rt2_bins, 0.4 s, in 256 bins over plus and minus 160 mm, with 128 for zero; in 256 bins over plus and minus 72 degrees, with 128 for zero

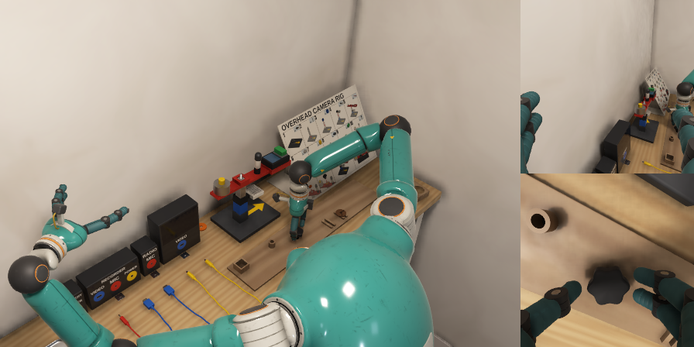R 372 -267 44, -1 -1 -100, 50 -87 0, 51, tips 0 -34 145, 12 34 147, -12 33 146. L 467 343 468, 50 -87 -7, -87 -49 -11, 126, tips 0 75 145, 12 -74 147, -12 -74 147. Base. Camera -445 738 1297, 55 -56 -62, -70 -71 2

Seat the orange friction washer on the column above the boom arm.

0 150 165 150 136 102 133 176 128 134 128 128 121 128 128 123 128 128 128 128 128 128 128 0 128 128 128 128 128 128 128 128 128 128 128 128
